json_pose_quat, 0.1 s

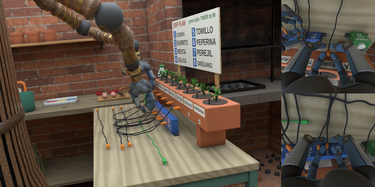R 645 104 62, 23 15 -96, 61 75 26, 30, tips 0 -23 178, 24 0 179, 0 27 180, -23 0 179. L 695 252 146, 24 -14 -96, -67 70 -27, 28, tips 0 23 179, 24 0 179, 0 -24 179, -28 -2 180. Base. Camera 402 -1271 434, 15 97 -20, 98 -17 -9
{"right": {"position": [0.645, 0.104, 0.062], "rotation": [0.082, 0.337, 0.931, 0.113], "gripper": 0.030, "thumb": [0.000, -0.023, 0.178], "index": [0.024, 0.000, 0.179], "middle": [0.000, 0.027, 0.180], "ring": [-0.023, 0.000, 0.179]}, "left": {"position": [0.695, 0.252, 0.146], "rotation": [0.086, -0.374, 0.917, -0.111], "gripper": 0.028, "thumb": [0.000, 0.023, 0.179], "index": [0.024, 0.000, 0.179], "middle": [0.000, -0.024, 0.179], "ring": [-0.028, -0.002, 0.180]}, "base": [0.000, 0.000, 0.000]}

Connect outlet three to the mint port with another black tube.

{"right": {"position": [0.633, 0.095, 0.100], "rotation": [0.042, 0.345, 0.933, 0.092], "gripper": 0.027, "middle": [0.000, 0.023, 0.179]}, "left": {"position": [0.661, 0.258, 0.161], "rotation": [0.051, -0.377, 0.920, -0.096], "gripper": 0.026, "thumb": [0.000, 0.022, 0.179], "index": [0.023, 0.000, 0.179], "middle": [0.000, -0.023, 0.179], "ring": [-0.023, 0.000, 0.179]}}
